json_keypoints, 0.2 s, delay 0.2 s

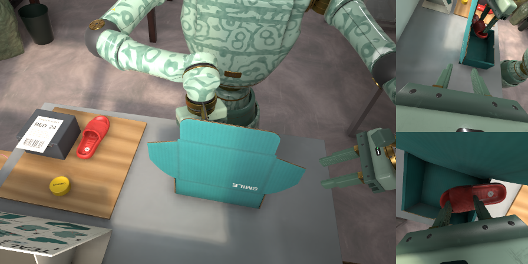R 548 -61 929, 17 9 -98, 46 -89 0, 49. L 638 207 1017, -5 -70 -71, -100 5 2, 44. Base. Camera 1025 -32 1557, -64 -6 -77, -14 99 4
{"right": {"points": [527.8, -72.1, 1046.6, 532.2, -30.8, 928.8, 563.7, -92.0, 928.7]}, "left": {"points": [643.6, 291.1, 1103.1, 605.6, 208.7, 1018.3, 669.5, 205.7, 1016.7]}, "base": [0.0, 0.0, 0.000]}

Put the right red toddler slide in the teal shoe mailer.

{"right": {"points": [553.1, 16.3, 1043.6, 571.3, 51.7, 926.1, 581.9, -11.1, 926.0]}, "left": {"points": [643.5, 291.2, 1103.1, 605.5, 208.7, 1018.4, 669.4, 205.7, 1016.8]}}
